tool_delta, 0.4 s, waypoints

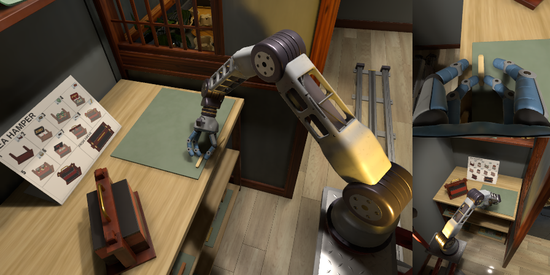R -100 820 689, -26 71 -66, -93 1 37, 43, tips 19 -29 146, 18 29 147, -18 12 147, -18 -12 147. Base. Camera 856, -7 72 69, 100 10 0

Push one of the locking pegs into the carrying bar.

R556517479493500508499t500500500i500500500m500493498r500508497 B500500500
